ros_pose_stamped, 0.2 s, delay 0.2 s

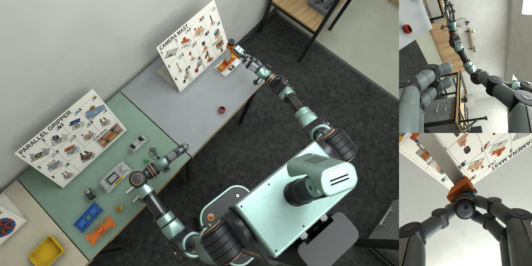R 657 -451 186, 99 15 6, -16 82 55, 20, tips 0 -21 145, 12 18 146, -12 14 147. L 443 106 255, 0 -100 0, -26 0 97, 35, tips 0 27 145, 12 -25 146, -12 -25 147. Base. Camera 146 295 1434, 25 -23 -94, -60 -80 3
right_pose: {position: {x: 0.6573, y: -0.4513, z: 0.1860}, orientation: {x: 0.146, y: 0.669, z: 0.260, w: 0.681}}
right_gripper: {position: 0.0199}
right_thumb: {thumb_x: 0.0000, thumb_y: -0.0210, thumb_z: 0.1454}
right_index: {index_x: 0.0115, index_y: 0.0184, index_z: 0.1464}
right_middle: {middle_x: -0.0115, middle_y: 0.0135, middle_z: 0.1467}
left_pose: {position: {x: 0.4427, y: 0.1058, z: 0.2549}, orientation: {x: 0.701, y: -0.092, z: 0.092, w: 0.702}}
left_gripper: {position: 0.0348}
left_thumb: {thumb_x: 0.0000, thumb_y: 0.0265, thumb_z: 0.1451}
left_index: {index_x: 0.0115, index_y: -0.0253, index_z: 0.1464}
left_middle: {middle_x: -0.0115, middle_y: -0.0255, middle_z: 0.1467}
base: {forward: 0.0000, left: 0.0000, turn_left: 0.000}

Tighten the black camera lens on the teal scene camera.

right_pose: {position: {x: 0.6578, y: -0.4505, z: 0.1844}, orientation: {x: 0.426, y: 0.536, z: 0.521, w: 0.509}}
right_gripper: {position: 0.0024}
right_thumb: {thumb_x: 0.0000, thumb_y: 0.0010, thumb_z: 0.1354}
right_index: {index_x: 0.0115, index_y: 0.0014, index_z: 0.1404}
right_middle: {middle_x: -0.0115, middle_y: -0.0002, middle_z: 0.1401}
left_pose: {position: {x: 0.4430, y: 0.1058, z: 0.2548}, orientation: {x: 0.701, y: -0.092, z: 0.092, w: 0.702}}
left_gripper: {position: 0.0350}
left_thumb: {thumb_x: 0.0000, thumb_y: 0.0266, thumb_z: 0.1450}
left_index: {index_x: 0.0115, index_y: -0.0254, index_z: 0.1463}
left_middle: {middle_x: -0.0115, middle_y: -0.0260, middle_z: 0.1467}
base: {forward: 0.0000, left: -0.0001, turn_left: 0.000}
